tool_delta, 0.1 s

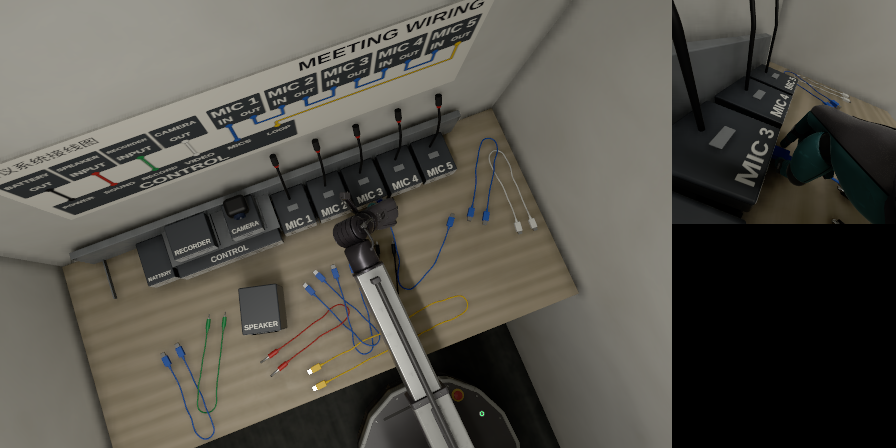R 122 1367 308, -7 95 32, 96 -3 29, 0, tips 11 39 122, 15 71 123, 6 36 79, -8 28 70, -16 29 62. Base. Camera 1404, 0 98 18, 100 0 0

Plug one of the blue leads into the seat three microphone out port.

R499500481500500500515t503487500i500506499m500500503r499502505l499501504 B500500500
